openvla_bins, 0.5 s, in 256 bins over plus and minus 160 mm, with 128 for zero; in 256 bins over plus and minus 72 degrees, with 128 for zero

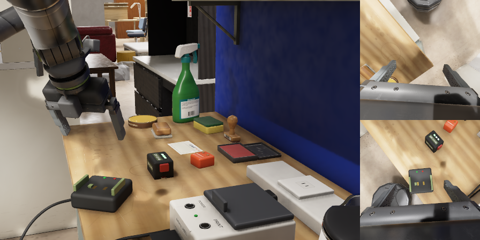R -173 21 838, 14 71 69, 96 6 -26, 110. L -377 -140 1278, 1 96 27, -89 -12 43, 110. Camera 1264, -1 -96 -27

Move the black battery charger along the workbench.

129 169 140 128 128 128 255 129 169 139 128 128 128 255
